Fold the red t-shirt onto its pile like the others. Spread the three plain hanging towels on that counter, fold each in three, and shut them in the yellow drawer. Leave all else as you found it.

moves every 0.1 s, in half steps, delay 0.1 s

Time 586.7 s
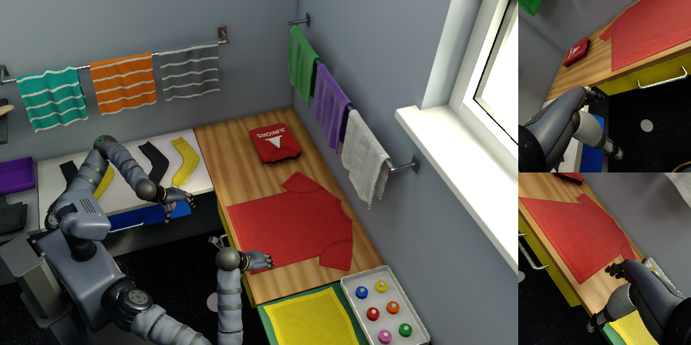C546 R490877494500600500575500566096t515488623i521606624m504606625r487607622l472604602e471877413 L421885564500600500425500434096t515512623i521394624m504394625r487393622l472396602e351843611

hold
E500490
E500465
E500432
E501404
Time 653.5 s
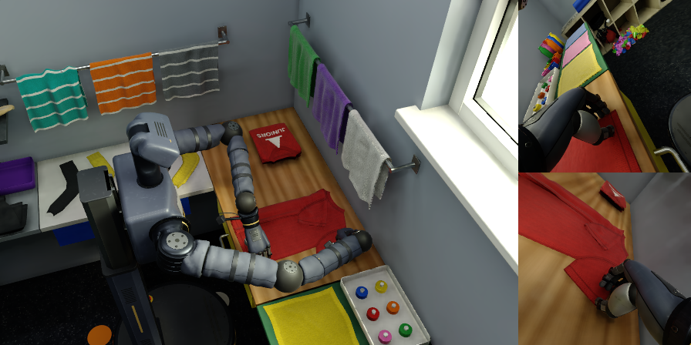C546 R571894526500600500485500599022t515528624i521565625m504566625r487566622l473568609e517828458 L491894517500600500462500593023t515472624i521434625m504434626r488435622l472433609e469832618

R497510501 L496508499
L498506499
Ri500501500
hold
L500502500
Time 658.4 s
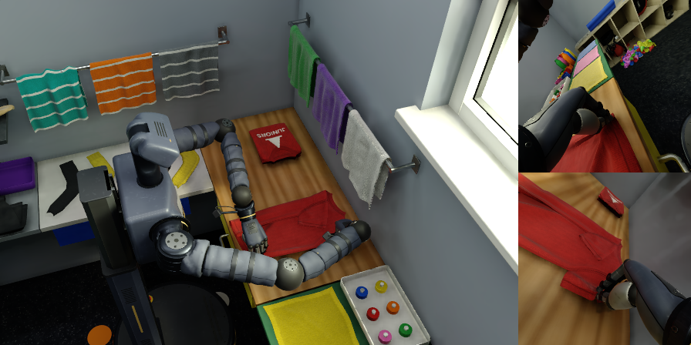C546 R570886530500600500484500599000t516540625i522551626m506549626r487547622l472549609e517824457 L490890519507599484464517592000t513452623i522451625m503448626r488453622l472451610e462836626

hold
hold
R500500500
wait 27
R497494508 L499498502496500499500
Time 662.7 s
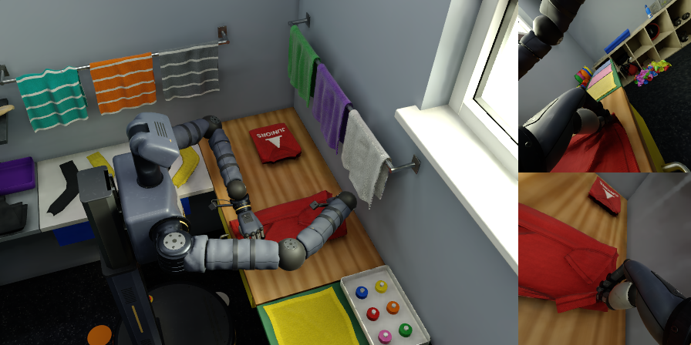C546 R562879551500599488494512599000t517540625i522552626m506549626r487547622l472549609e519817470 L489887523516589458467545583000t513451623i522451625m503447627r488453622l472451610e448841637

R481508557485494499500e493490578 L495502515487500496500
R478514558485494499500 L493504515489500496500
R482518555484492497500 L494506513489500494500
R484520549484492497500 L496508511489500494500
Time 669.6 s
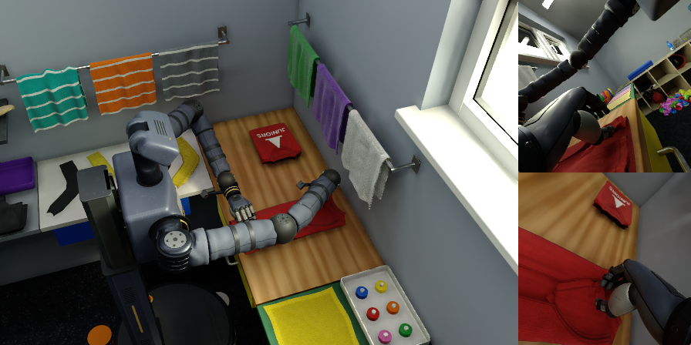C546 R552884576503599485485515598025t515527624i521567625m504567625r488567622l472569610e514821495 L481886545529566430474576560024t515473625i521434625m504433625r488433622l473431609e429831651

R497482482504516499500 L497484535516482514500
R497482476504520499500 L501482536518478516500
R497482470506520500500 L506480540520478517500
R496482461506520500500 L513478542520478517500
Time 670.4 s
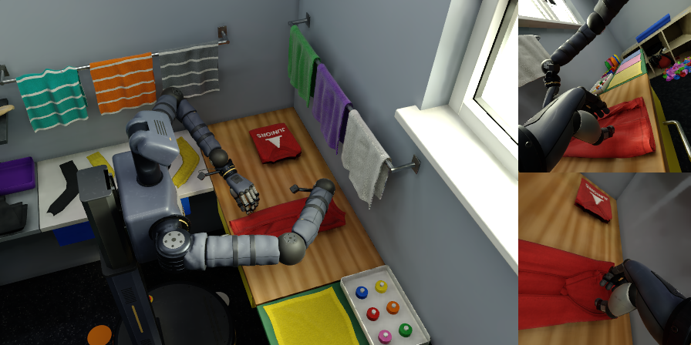C546 R550877563501600493512506599025t515527624i521567625m504567625r488567622l472569610e519814470 L484878564528587460441549565024t515473625i521434625m504433625r488433622l473431609e410822658

R492484442504518499500 L531472546518478515500
R492488442504518501500 L532472544516480514500
R492488442504516501500 L532474544515482513500
R492490447504514501500 L531476540515484513500
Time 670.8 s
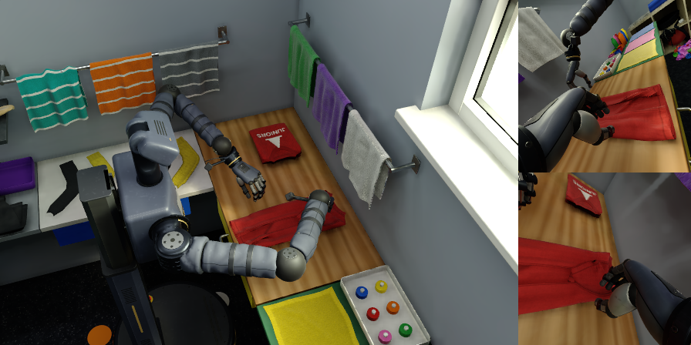C546 R548874550500600497526503597025t515527624i521567625m504567625r488567622l472569610e518810454 L491872575523595477426532560024t515473625i521434625m504433625r488433622l473431609e409818658

R493490451503512499500 L528478537513486511500
R494492454503510499500 L525480534512488508500
R494494460502508501500 L522482528510490508500
R495498477 L514490515507494504500
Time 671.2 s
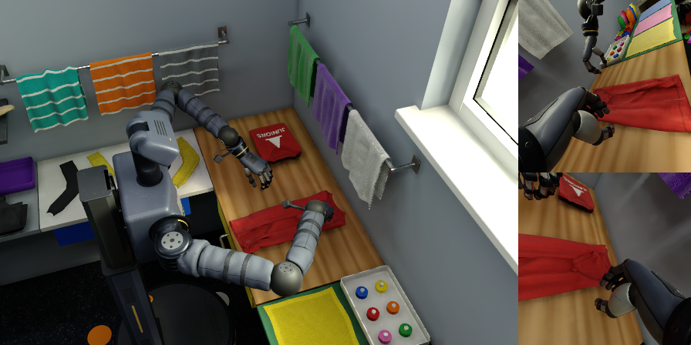C546 R547871539501600500535500594025t515527624i521567625m504567625r488567622l472569610e514808442 L497867584516598488418520553024t515473625i521434625m504433625r488433622l473431609e412814658

R498500493500502500500
L499500502
hold
hold
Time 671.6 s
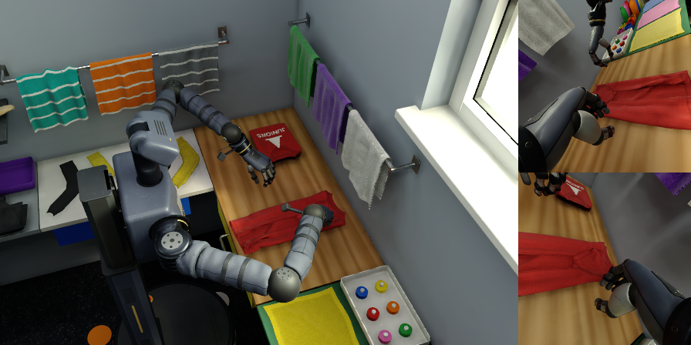C546 R546871536501600501537499593025t515527624i521567625m504567625r488567622l472569610e513808439 L498866586515599492416517552024t515473625i521434625m504433625r488433622l473431609e413813658

R500500500 L501502498
Re501488504 Le500490500
Re503482505 L500502500e502482501
R500500500e503482505 Le503482499
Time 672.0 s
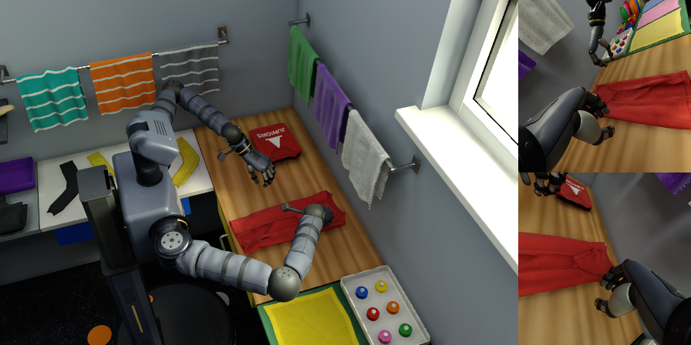C546 R546871536500600500537500593025t515527624i521567625m504567625r488567622l472569610e513807439 L498866586515599492416517552024t515473625i521434625m504433625r488433622l473431609e413813658

Re503484505 Le502480501
R500502500e503482505 Le503480499
Re502480507 Le505480497
Re502478507 Le505478497
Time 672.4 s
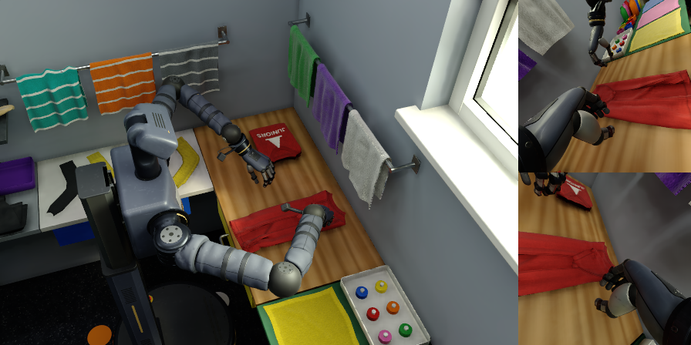C546 R546871536500600500537500593025t515527624i521567625m504567625r488567622l472569610e514803440 L498866586515599492416517552024t515473625i521434625m504433625r488433622l473431609e414808658

R500500500e503482505 Le505480497
Re501486504 L500500500e504482499
Re501488503 L500498500e503488499
R500498500e499492502 Le500492500
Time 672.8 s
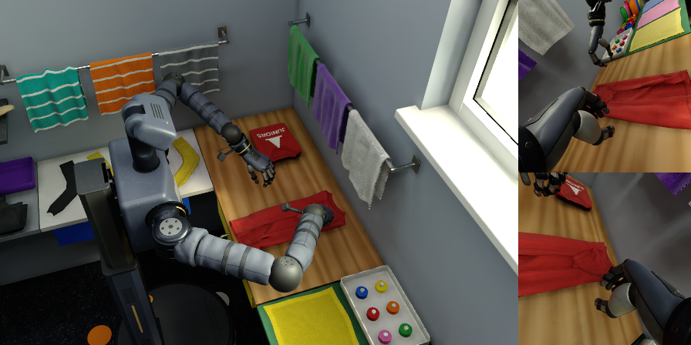C546 R546871536501600500537499593025t515527624i521567625m504567625r488567622l472569610e514799441 L498866586515599492416517552024t515473625i521434625m504433625r488433622l473431609e415804657

hold
hold
hold
hold
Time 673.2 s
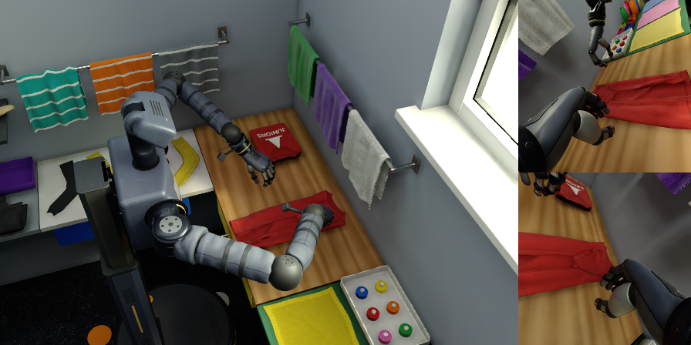C546 R546871536501600500537499593025t515527624i521567625m504567625r488567622l472569610e514798442 L498866586515599492416517552024t515473625i521434625m504433625r488433622l473431609e415803657

R510502508500502500500t500497500i500503500m500503500r500503500l500503500 L526504504499498502500t500503500i500497500m500497500r500497500l500497500
R521506518 L552510509501496504500
R530512525499504502500 L570514511503496505500
R533514528 L578518513503496505500
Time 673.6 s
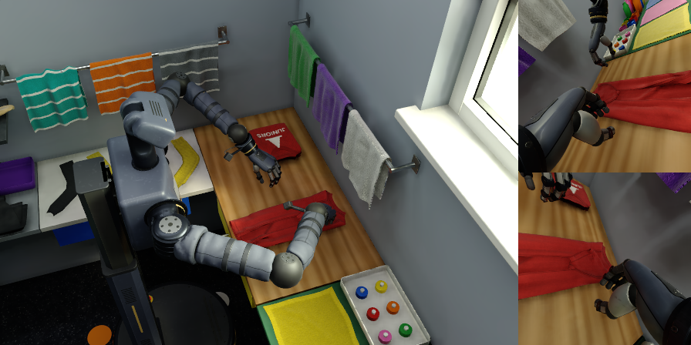C546 R549872539500600500538500592030t515525624i521569625m504569625r488569622l472572610e515799444 L506868588513599492415515550029t515475625i521431625m504431625r488431622l473428609e420803656

R533514528500504500500 L582518515503496505500
R533512528501506498500 L584518513503494505500
R536514531501506498500 L586520514503494505500e573502465
R537518534500506500500 L588524515504494506500e572502461
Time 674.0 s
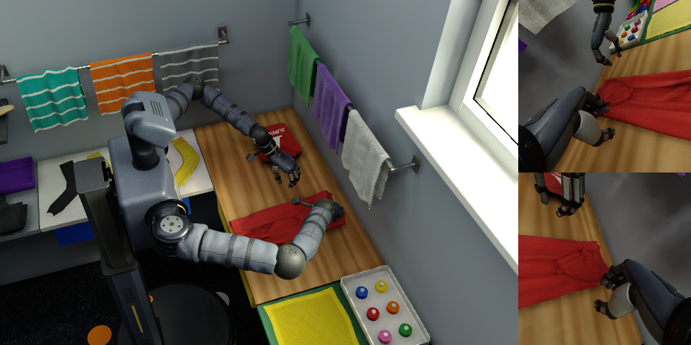C546 R557875545500600500542500591031t515524624i521570625m504570625r488570622l472572610e517802453 L524872591508599494413510547030t515476625i521431625m504430625r488430622l473428609e435804651

R536520531500506500500 L588524515504494506500e569506458
R534520530500506500500 L582526515504492506500
R533518528500508500500 L573524514504492506500
R531518527501508498500 L568524512504494506500
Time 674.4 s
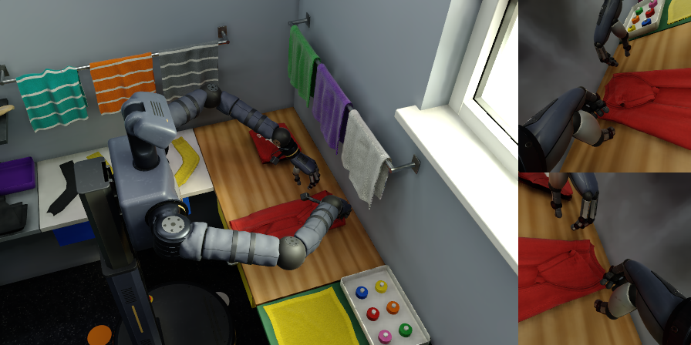C546 R565880553499600500546500589031t515524624i521570625m504570625r488570622l472572610e518806463 L543878594503600497410504543030t515476625i521431625m504430625r488430622l473428609e450805641

R528520524501506498500 L562524510503494503500
R525520521500504500500e496512543 L554524510503494503500
R521518518500504500500 L544522508
R520518517501504498500 L538520506501496498500
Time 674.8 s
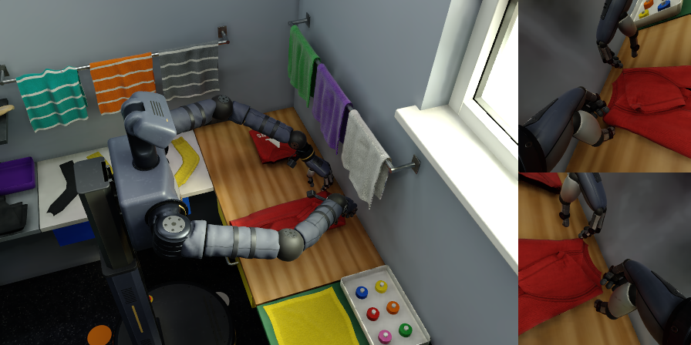C546 R571884558499600500550500587031t515524624i521570625m504570625r488570622l472572610e517810473 L556883596499600499408499540030t515476625i521431625m504430625r488430622l473428609e461811630

R516516516 L532520506501496498500
R513514513498502499500 L525516506
R512514508 L520514504501498498500
R508510507500502500500 L514512503500496500500
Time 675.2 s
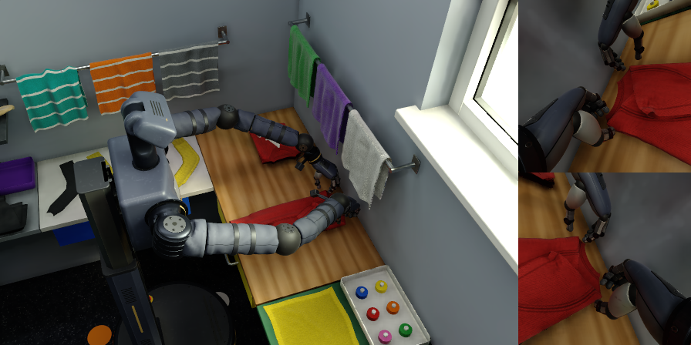C546 R575888561499600500552501586031t515524624i521570625m504570625r488570622l472572610e516814481 L562888598500600499407500538030t515476625i521431625m504430625r488430622l473428609e466815622

R503506503 L508508503
L503502499
hold
hold
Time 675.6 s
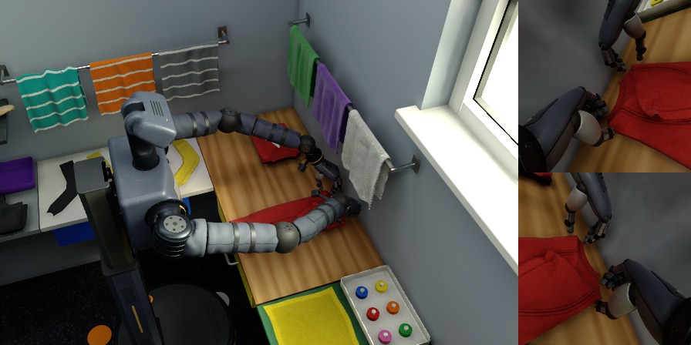C546 R575889561499600500552501585031t515524624i521570625m504570625r488570622l472572610e515815484 L564889598499600499407500536030t515476625i521431625m504430625r488430622l473428609e467817619

hold
hold
R500504500 L498504499
R497510501 L498508499501500498500
R496514501501500498500 L496514499
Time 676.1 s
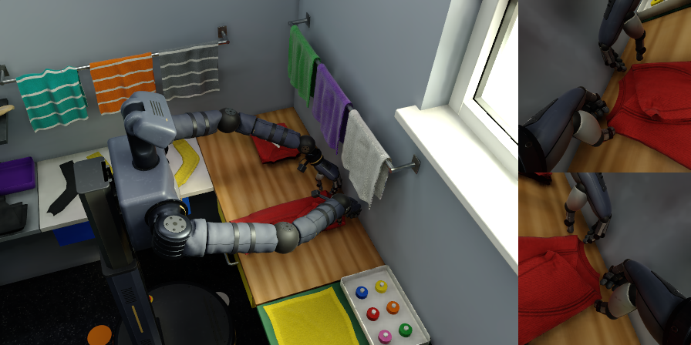C546 R575890561499600500552501585031t515524624i521570625m504570625r488570622l472572610e515816484 L563890598500600499407500536030t515476625i521431625m504430625r488430622l473428609e467817619

R496514501 L496516499
R496516501 L497516497502502501500
R496516501 L497516497
R496514501 L496514499
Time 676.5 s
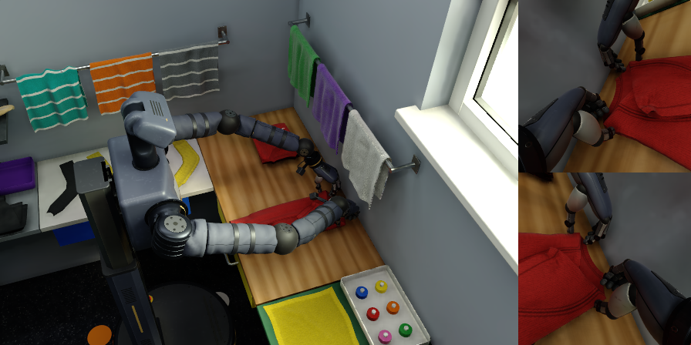C546 R575893562500600500552500585031t515524624i521570625m504570625r488570622l472572610e514818484 L563893597500600500407500537030t515476625i521431625m504430625r488430622l473428609e467819619

R497512501 L498510499
R497506501 L501506498
hold
Rt501500500 L498500499
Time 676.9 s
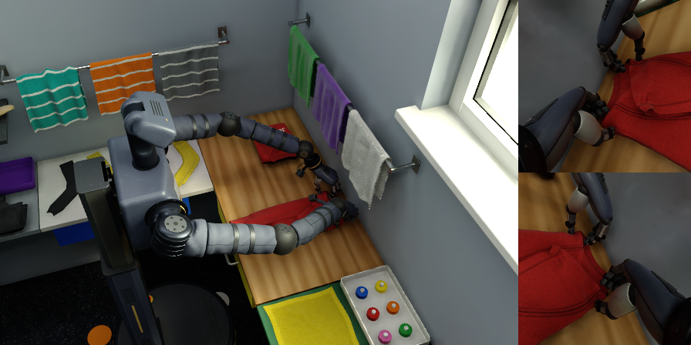C546 R574895562500600500552500585031t514524624i521570625m504570625r488570622l472572610e514819484 L563895597500600500407500537030t515476625i521431625m504431625r488430622l473428609e467820618

hold
Rt501500500 Lm501500500
Rt501504500i500497500m500496500r500496500l500496500 Lt500494500i500504500m501504500r500504500l500504500
R500504500t500505500i500496500r500495500l500495500 L500502500i500505500m500505500r500505500l500505500
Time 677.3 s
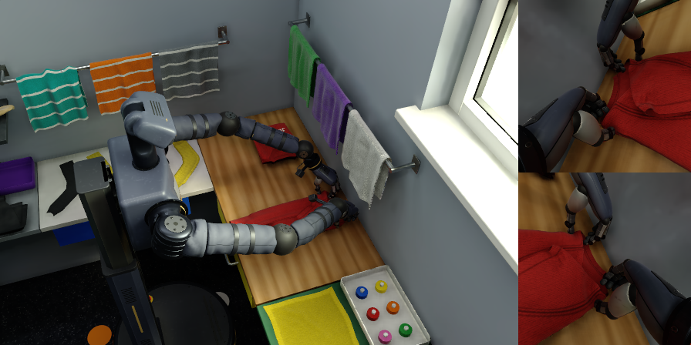C546 R574895562500600500552500585030t515524624i521569625m504570625r488570622l472572610e514819484 L562895597500600500407500537029t515475625i521431625m504431625r488431622l473428609e467820618

R500506500m500495500r500495500l500494500 Lt500494500i500505500m500505500r500505500l500505500
R500506500t500504500i500496500m500495500r500495500l501494500 L500504500t500495500i500505500m500505500r500505500l500505500
R500508500t500504500i500496500m500495500r500495500l501494500 Lt500495500i500505500m500505500r500505500l500505500
R500510500t500504500i500496500m500495500r500495500l500494500 L502504501t500495500i500505500m500505500r500505500l500505500
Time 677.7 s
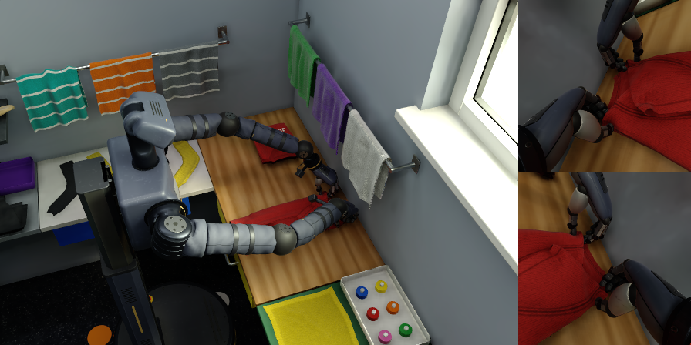C546 R574895562500600500552500585020t515529624i521565625m504563625r488563622l472564610e514819485 L562895597500600500407500537015t515468625i521438626m504437625r488437622l472435609e467821618

Rt500504500i500496500m500495500r500495500l500494500 L502506501500500500500t500495500i500506500m500505500r500505500l500505500
Rt500505500i500496500m500495500r500495500l500494500 Lt500494500i500506500m500505500r500505500l500505500
Rt500505500i500495500m500495500r500494500l500494499 Lt500494500i500506500m500505500r500505500l500505500
Rt500506500i500495500m500495500r500494500l500494499 Lt500493499i500507499m500505500r500505500l500505500
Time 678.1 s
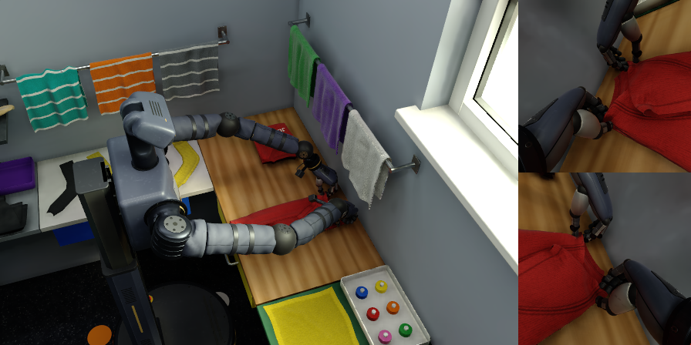C546 R574895562500600500552500585012t515532625i521560625m504557625r488556622l472556610e513819485 L562895597501600500407500537005t515463625i521444626m504443625r488444622l472442609e467821617

Rt500504500i500495500m501495500r500494500l500494500 Lt500491499i500508499m500505500r500506500l500505500
Rt500501500i500494500m501494500r500494500 Lt500495499m500506500r500506500l500505500
Ri500494499m500494499 Li500504499m500502499r500505500l501506500
Rt500500499i500493499m500494499 L499508502t501479493i499512496m500506497
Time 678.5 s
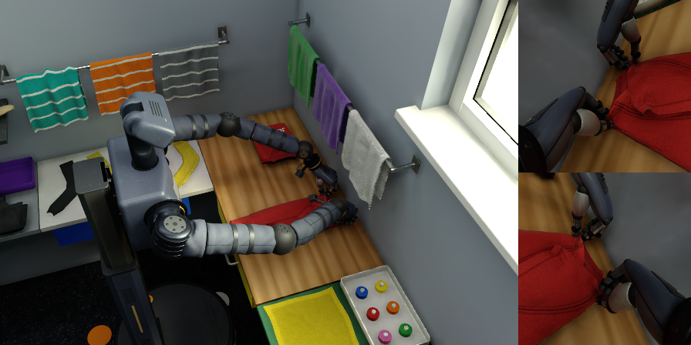C546 R574895562500600500552500585005t515534625i521555626m504552626r488549622l472550609e513819485 L563895597501600500407500537002t515464626i521447627m504447627r488451622l472448609e467821618

Ri500494499 Lt504464484i498519492m501509495
Ri500495499 L499506502t506454474i497526487m501513493
Rt501511497m500497498
Rt503526491i499490495m501493496
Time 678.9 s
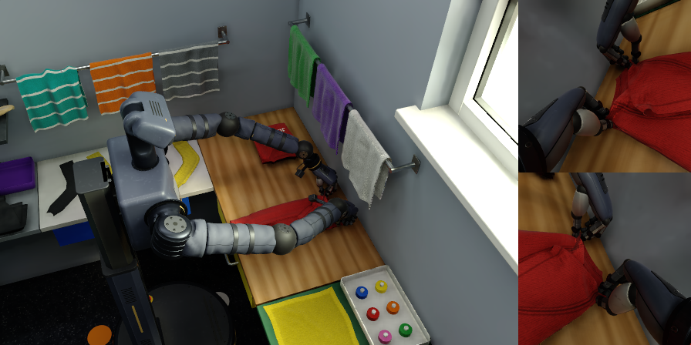C546 R574895562501600500552500585001t515532624i521549625m504549626r488547622l472549609e513820485 L562895597500600500407500537000t516461626i522446627m504446626r488453622l473452609e467821618

Rt505538482i498483491m501490494
R501512498t505540479i497480489m501488493 Lt505456475
hold
hold
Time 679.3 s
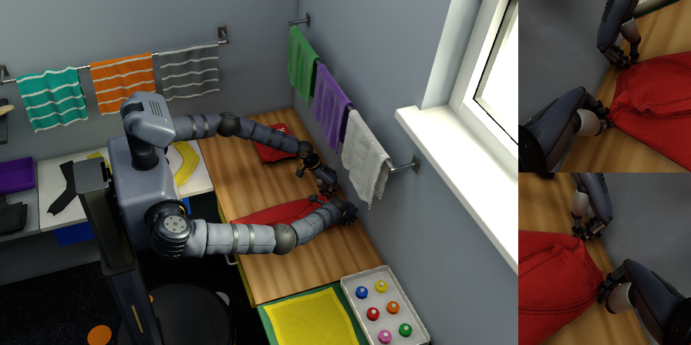C546 R574895562501600500552499585000t515537624i521550625m504549625r488547622l472549609e513820485 L562895597500600500407500537000t516461626i522446627m503447626r488453622l473452609e467821618

R500510500i497478489
hold
Rt505538479
Rm501487493
R501512498
Rt505539479
hold
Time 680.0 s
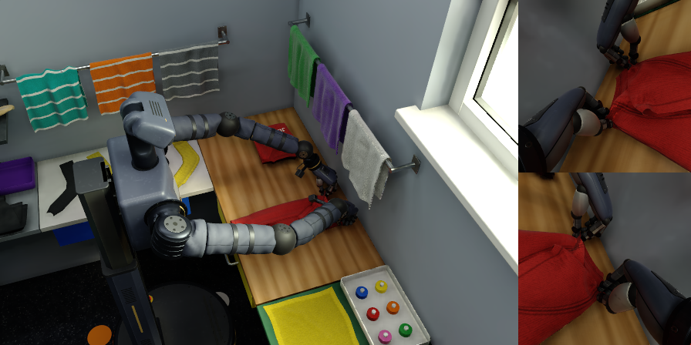C546 R574895562501600500552499585000t515537624i522550626m503548625r488547622l472549609e513820485 L562895597500600500407500537000t516461626i522446627m503447626r488453622l473452609e467821618

Ri497477488
hold
R501510498
hold
R501512498
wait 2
R497498497501500498500 L497494501501500498500
R493484496501500496500 L492480499501502496500
R491470495502498494500 L490466499502502494500
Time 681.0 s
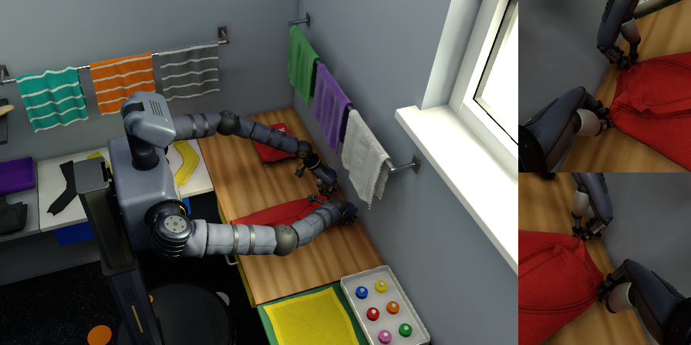C546 R573895562501600501552499585000t515538624i521551626m502548625r488547622l472549609e514819484 L562894597501600501407501537000t516461626i522446627m503447626r488453622l473452609e466820619

R487458494502498494500 L485458495502502494500
R479452493502498494500 L477454494502502494500
R475450492500496494500 L475450494502502494500
R472448490501496492500e511450460 L470448490503504492500e476458540
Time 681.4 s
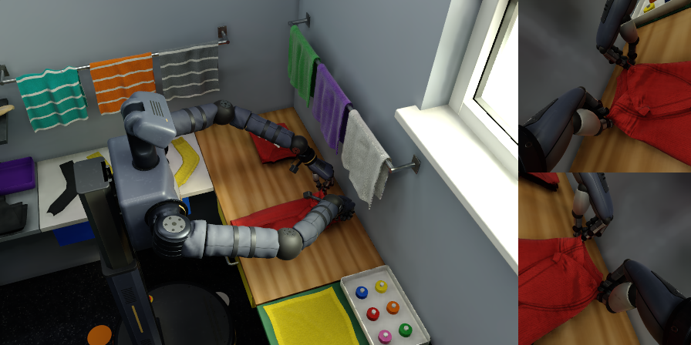C546 R570885561506600502551495586000t515538624i521551626m502548625r488547622l472549609e517812476 L558885596506600502408505539000t516461626i522446627m503447626r488453622l473452609e462814627

R466444487503496492500e509448454 L464444488503506492500e472456541
R455438483503496492500 L453438484503506492500
R446434480503494492500 L444434479503504492500
R440436478503494492500 L438438477504504493500
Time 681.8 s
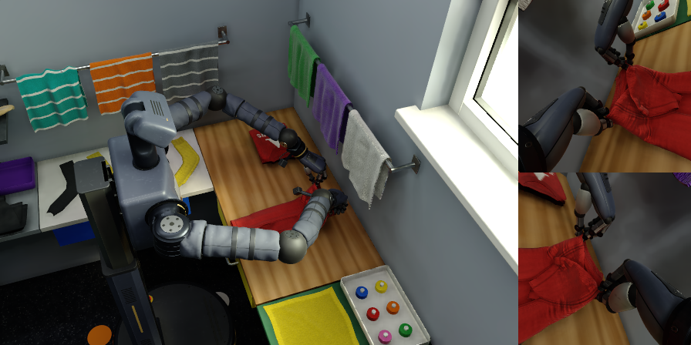C546 R562872558513599504547490588000t515538624i521551626m502548625r488547622l472549609e519801465 L549872593513599504410510543000t516460626i522445627m503447626r488453622l473452609e456805637

R436442477503494492500 L434442476504506493500
R430450475501494492500 L429450472503508492500
R427456471501494492500e489482450 L425454471503506492500
R425462471501494490500e487486451 L423464470504506493500e458490526
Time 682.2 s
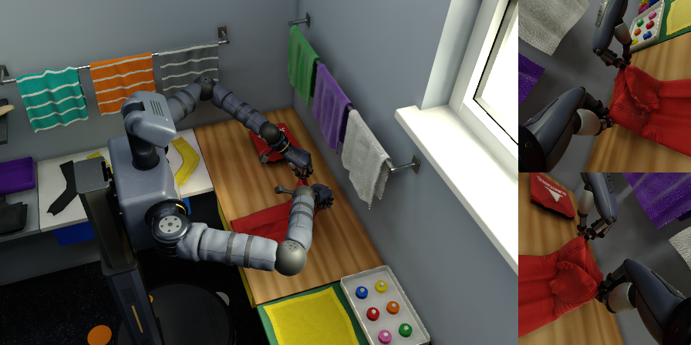C546 R547860552519598506542486590000t515538624i521551626m502548625r488547622l472549609e517796452 L535859587520598506413514547000t516460625i522445627m503447626r488453622l473452609e445800645

R423476470501494490500e485498455 L422476470505506491500e461492521
R427496471501494490500e488512460 L424496468505506491500e462510519
R432518471501494490500 L428516470505508491500e466526514
R435536474501492490500 L434534471505508491500e472532509
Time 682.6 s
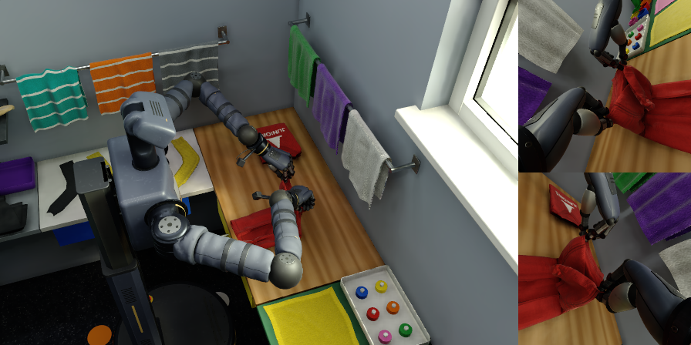C546 R531856546528596509537481591000t515538624i521551626m502547625r488547622l472549609e514795442 L518856580527596509416519551000t516460625i522445627m503447626r488453622l473452609e436800651

R437546475501492490500 L435546474506506489500
R439548473502494488500t505538479 L437550475508506490500
R441546474502494488500 L441548474508506490500
R447544476502496488500 L444544477506506489500
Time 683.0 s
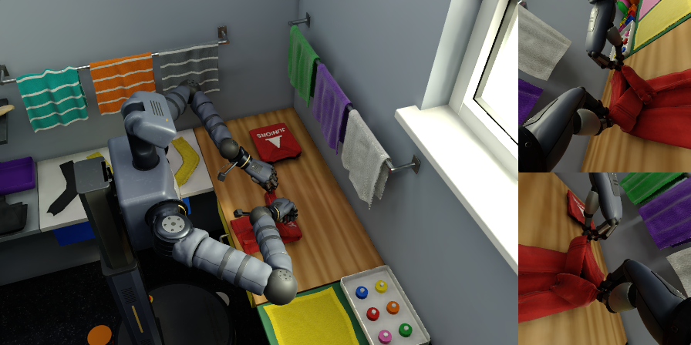C546 R518866540536593512530477592000t515538624i521551626m503547625r488547622l472549609e511805435 L504865575536593512421523556000t517460625i522445627m503447626r488453622l473452609e429809652

R450542479503496486500e482546490 L446542478506504489500
R453540482503496486500 L450540479506504487500
R458540482502498488500 L456538481506504487500
R461538483502498488500 L461536483506502489500
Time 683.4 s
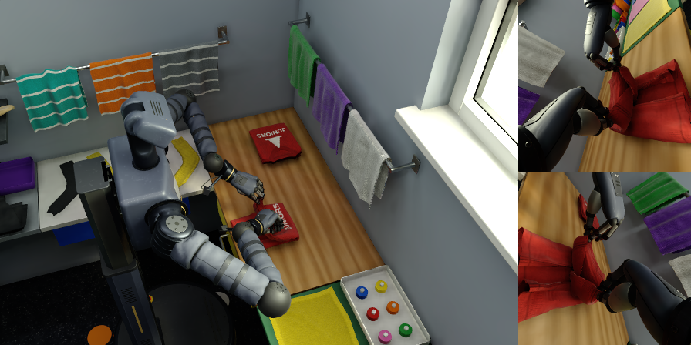C546 R507875536544588515525472593000t515539624i521551626m503547625r488547622l472549609e507816432 L493874570544588515425528560000t517460625i522445627m503447626r488453622l473452609e424820651

R465534484501498490500 L463534484503502491500
R469530485501498492500 L466530487503502492500e485526493
R472526489501498492500 L472526489504502493500
R483516494 L485516493
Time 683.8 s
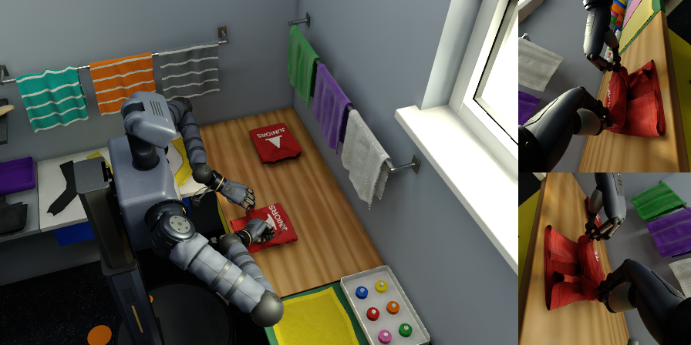C546 R500882532551585516521469593000t515539624i521551626m503547625r488547622l472549609e502825430 L485881567551585517428531562000t517460625i522445627m503447626r488453622l473452609e419828649

hold
hold
L500500500
hold
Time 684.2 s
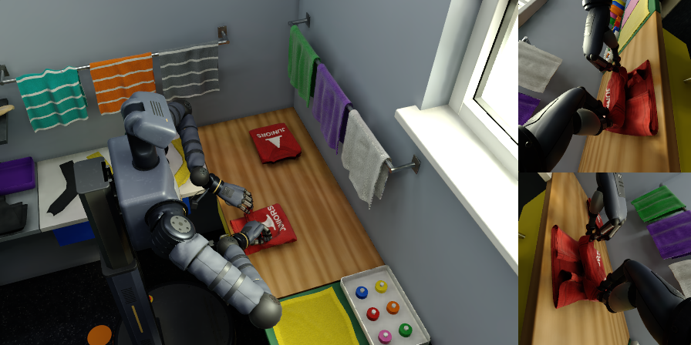C546 R498883532551584517521469593000t515539624i521551626m503547625r488547622l472549609e501827430 L484883566552584517428531562000t517460625i522445627m503447626r488453622l473452609e419830649

R501500498501500498500
R499500497503500492500 L498502499502500494500
R497502497504500487500 L496502499504502487500
R494502498506498481500e492514499 L494504498506502481500
R495504496507498479500 L494504498508500477500
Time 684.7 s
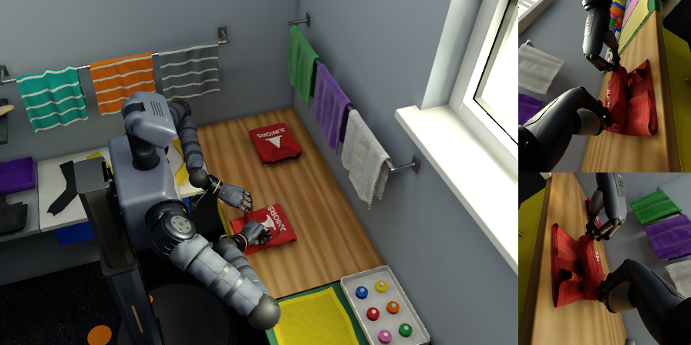C546 R498883532556581518519466592000t515539624i521551626m503547625r488547622l472549609e499829429 L484883566556581518430534563000t517459625i522445627m503447626r488453622l473452609e417831648

R495504496508500475500 L494506498508500475500
R495506496509500473500 L494506498509500473500
R495506496510500472500 L492508497510500472500
R493506496510500470500 L492508497510500472500
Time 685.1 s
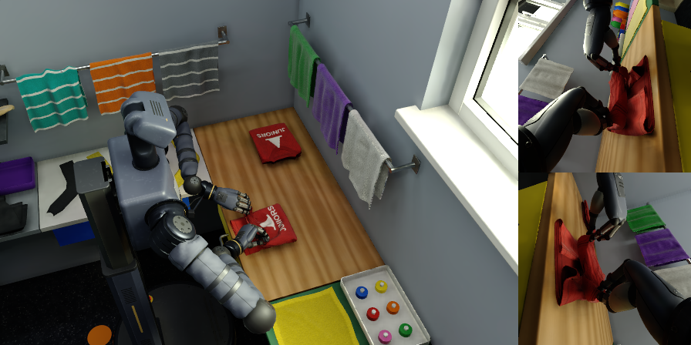C546 R498884531569568523511458590000t515539624i521552626m503547625r488547622l472549609e496834429 L483883566570568523437542566000t517459625i522444627m503447626r488453622l473452609e413836646

R493508496510500470500i497475488 L492510497510500470500e495524484
R493510496510500470500 L493510496510500470500
R492512497508500469500t505538479e491526516 L493512496510500470500
R492512497510500472500e492524518 L492512497510500472500
